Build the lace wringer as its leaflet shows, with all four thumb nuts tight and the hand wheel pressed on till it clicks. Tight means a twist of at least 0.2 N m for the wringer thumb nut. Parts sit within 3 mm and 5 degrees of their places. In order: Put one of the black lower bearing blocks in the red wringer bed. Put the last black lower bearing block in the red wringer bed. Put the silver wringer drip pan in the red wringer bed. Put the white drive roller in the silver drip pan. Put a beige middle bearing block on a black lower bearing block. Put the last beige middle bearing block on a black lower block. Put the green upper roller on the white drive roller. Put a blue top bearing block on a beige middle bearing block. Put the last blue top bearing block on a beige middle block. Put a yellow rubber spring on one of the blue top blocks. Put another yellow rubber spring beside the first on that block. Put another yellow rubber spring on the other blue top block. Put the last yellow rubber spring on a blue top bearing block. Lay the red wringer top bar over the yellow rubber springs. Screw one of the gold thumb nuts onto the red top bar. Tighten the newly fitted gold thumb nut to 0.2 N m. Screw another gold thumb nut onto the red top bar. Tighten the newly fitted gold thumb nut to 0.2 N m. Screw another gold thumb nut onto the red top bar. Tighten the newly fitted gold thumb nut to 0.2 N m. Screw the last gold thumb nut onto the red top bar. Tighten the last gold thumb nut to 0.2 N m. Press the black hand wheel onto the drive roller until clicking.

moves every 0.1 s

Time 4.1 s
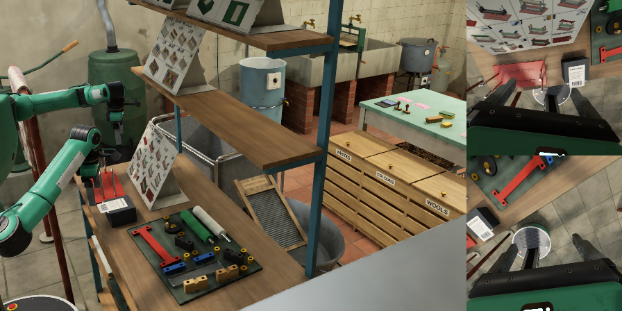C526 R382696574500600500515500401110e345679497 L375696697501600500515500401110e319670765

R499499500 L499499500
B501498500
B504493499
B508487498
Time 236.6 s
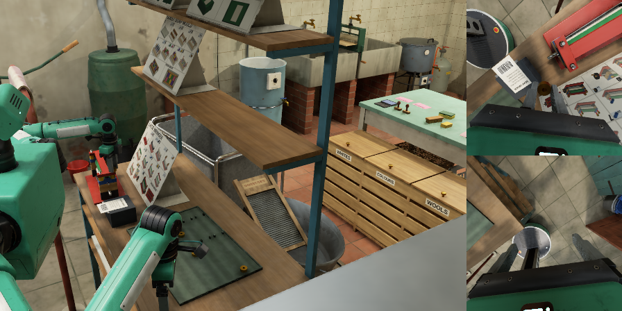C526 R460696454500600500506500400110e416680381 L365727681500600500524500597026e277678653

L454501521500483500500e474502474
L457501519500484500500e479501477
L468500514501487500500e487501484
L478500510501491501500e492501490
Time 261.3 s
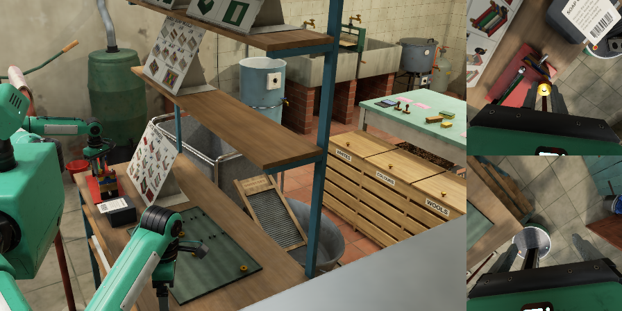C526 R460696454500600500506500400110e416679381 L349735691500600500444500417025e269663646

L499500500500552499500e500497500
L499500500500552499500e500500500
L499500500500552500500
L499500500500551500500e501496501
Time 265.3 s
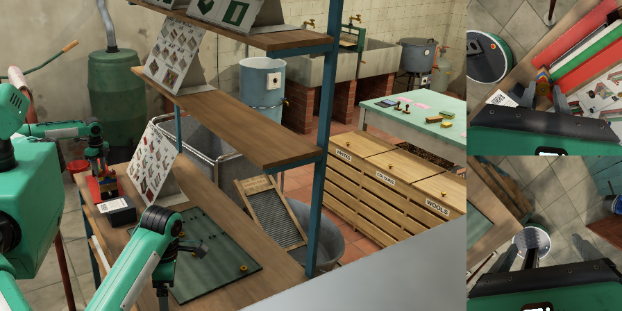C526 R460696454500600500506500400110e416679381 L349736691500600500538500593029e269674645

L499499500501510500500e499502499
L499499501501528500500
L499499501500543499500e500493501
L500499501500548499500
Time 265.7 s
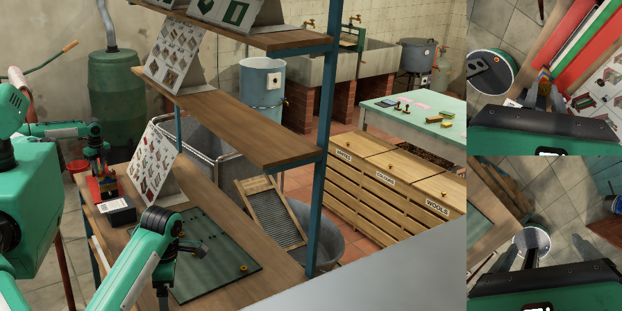C526 R460696454500600500506500400110e416679381 L349736691500600500569500572024e269673645

L499499501500549500500e502493503
L499499501500550500500
L500499501500550500500e501495502
L500499501500550499500
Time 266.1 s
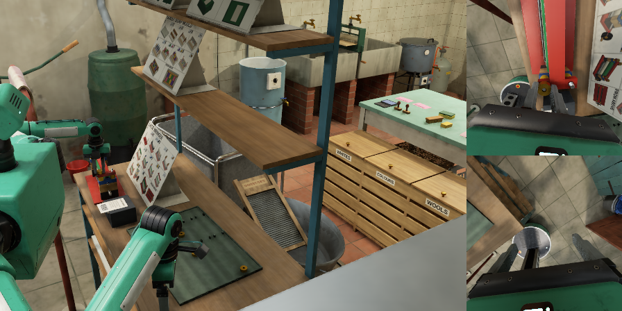C526 R460696454500600500506500400110e416679381 L349736691500600500600500507024e269670645

L500499501500549499500e500493501
L500499501500550500500
L500499501500550499500e502495502
L500500501500550499500
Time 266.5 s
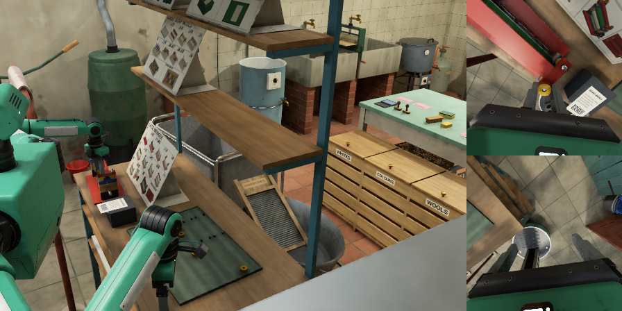C526 R460696454500600500506500400110e416679381 L349736691500600500578500437024e269667646

L500499501500546499500e501497501
L500499501500529499500
hold
hold
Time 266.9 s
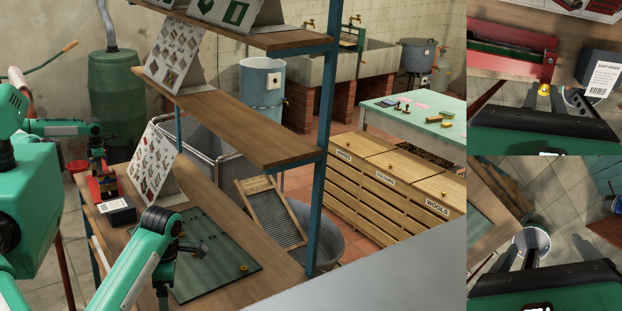C526 R460696454500600500506500400110e416679381 L349736691500600500544500410024e269666646

hold
L500499501500513499500
L500499501500525499500
L500499501500529499500e500499500
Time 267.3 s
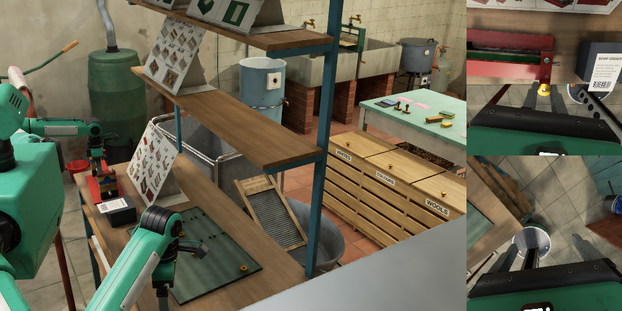C526 R460696454500600500506500400110e416679381 L349736691500600500527501404024e269665646

L500499501500530499500
L500499501499529499500
L500499501499529499500e501500501
L500499501500529499500
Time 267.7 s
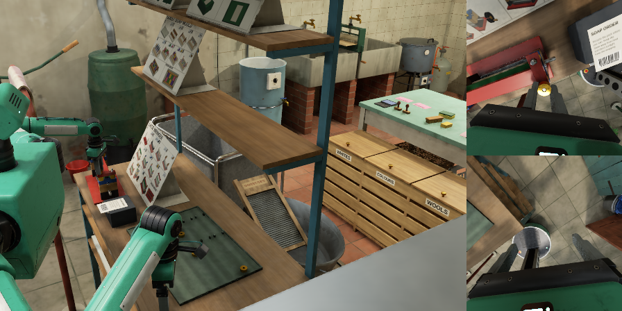C526 R460696454500600500506500400110e416679381 L349736691500600500484500401024e269664646

L500499501500530500500
L500499501500530500500e501497502
L500499501500530499500
L500499501500530499500e500500501
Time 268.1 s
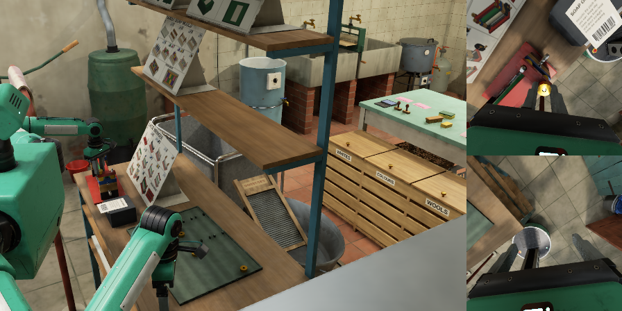C526 R460696454500600500506500400110e416679381 L349736691500600500444500417024e269663646

L500499501500529500500
L499499500500495500500
hold
hold
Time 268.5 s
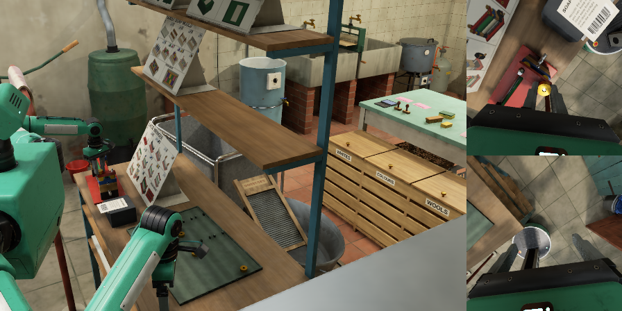C526 R460696454500600500506500400110e416679381 L349736691500600500439500421024e270662646

hold
hold
L499499500500504500500
L499499500500509500500e499504500
L499499500500508500500
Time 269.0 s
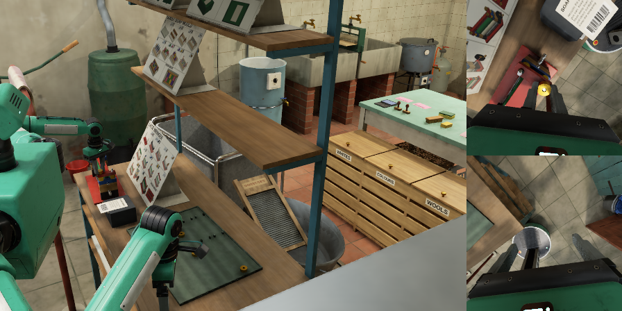C526 R460696454500600500506500400110e416679381 L349736691500600500435500424024e269662646

hold
hold
L499499500500507500500
L499499500500511500500
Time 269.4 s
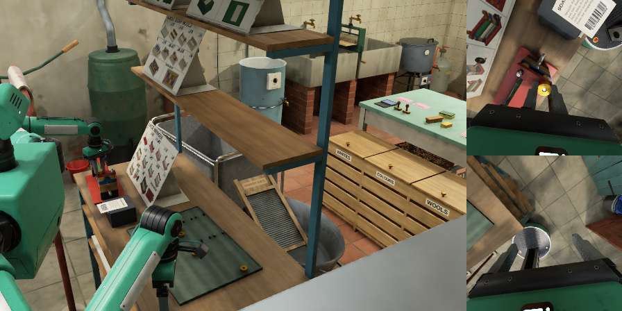C526 R460696454500600500506500400110e416679381 L349736691500600500431500427024e269663646

L499499500500508500500
hold
hold
L499499500500502500514
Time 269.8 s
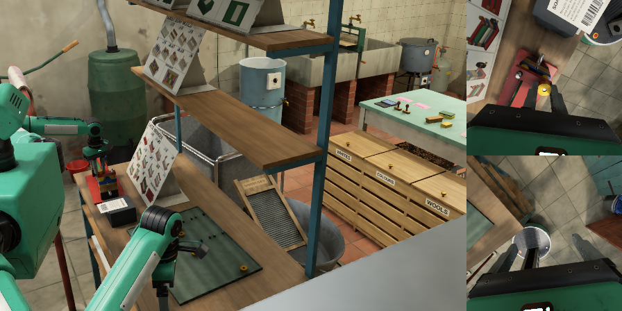C526 R460696454500600500506500400110e416679381 L349736691500600500428500431024e269662646

L499499500500502500512
hold
L499500499
L500493498
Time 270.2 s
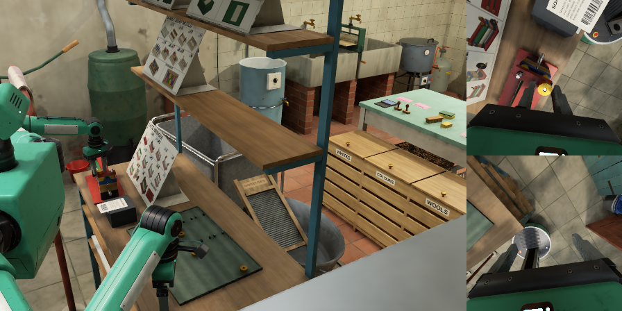C526 R460696454500600500506500400110e416679381 L349736691500600500427500432036e270662647

L500480497
L508476490500495500500
L522481478500487500500
L533489470500482500504e513503514
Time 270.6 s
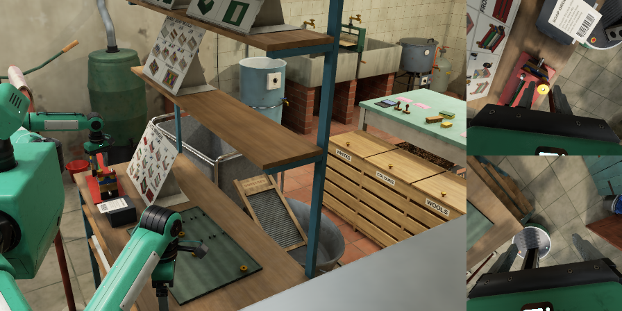C526 R459695454500600500506500400110e416679381 L354727686500600500433500426036e271659648

L537498466500480500500
L538504465500480500500
Re500499500 L538507465500479500500e527504524
L537508465500479499500e530506524
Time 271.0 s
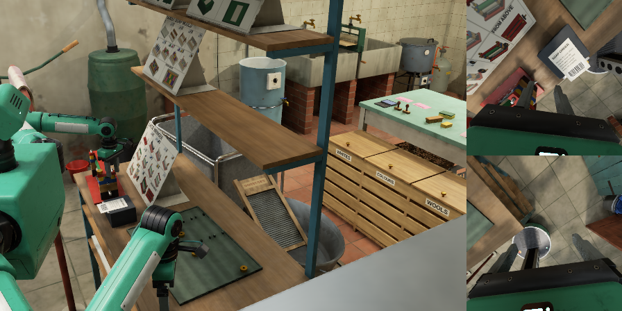C526 R460696454500600500506500400110e416679381 L371729671499600501459500409040e281661657

L537508465500479499500e534506526
L537509465500479500500e541505527
L538510465499479500500e546502527
L537511465499479500500e549502525
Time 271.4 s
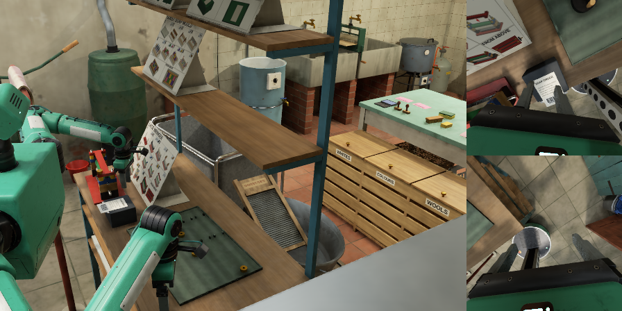C526 R460696454500600500506500400110e416679381 L389733656500600500490500400040e298663668

L537510465500479500500e552503523
L536510465500479499500
L537509465500479499500
L537509466500480500500
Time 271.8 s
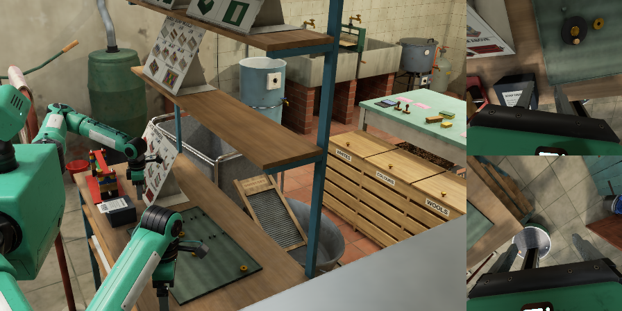C526 R460696454500600500506500400110e417680381 L404738643500600500519500402040e323664677

L537510466500480500500
L537511466500479499500
L537510465500479499500e566501499
L537510465500479500500e566499495
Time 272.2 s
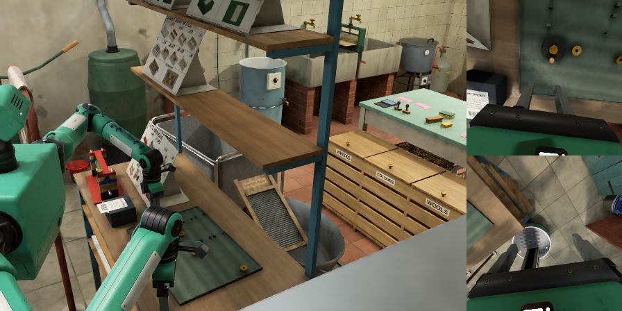C526 R460696454500600500506500400110e416679381 L421743628500600500548500413040e351665679

L537510466500479499500
L537510465500479499500
L537510465500479500500
L537510466500479500500
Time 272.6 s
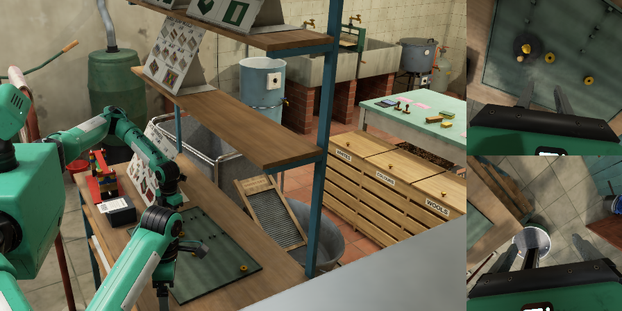C526 R460696454500600500506500400110e416679381 L441748611499600500577501436040e378667673

L537510466500480499500
L537510466500480499500e548508474
L535510468500481499500e544506473
L529508473500484499500
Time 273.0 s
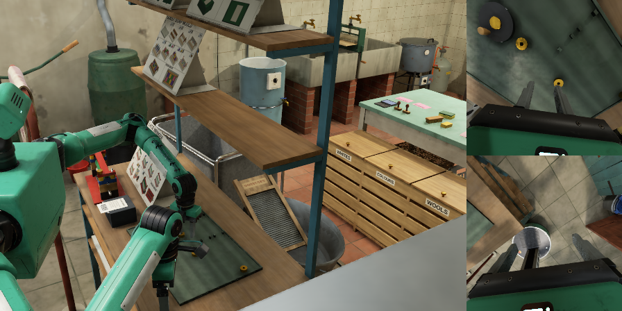C526 R460696454500600500506500400110e416679381 L458753596499600500593501462040e400670662

L521505481500488499500
L512502489500493499500
L503500496
hold
